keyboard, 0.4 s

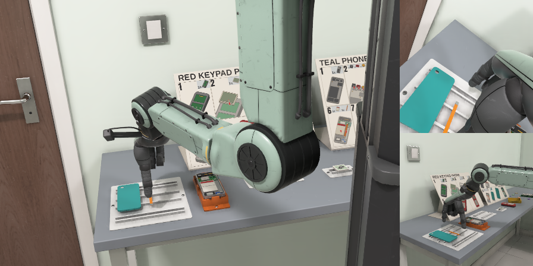R -165 484 927, -3 100 0, -18 -1 98, 71, tips 23 -5 149, 19 119 150, 8 52 89, -14 49 80. Base. Camera 1350, -2 37 93, 100 6 0

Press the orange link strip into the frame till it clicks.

> z11 thumb -3 0 -1 index 0 5 -1
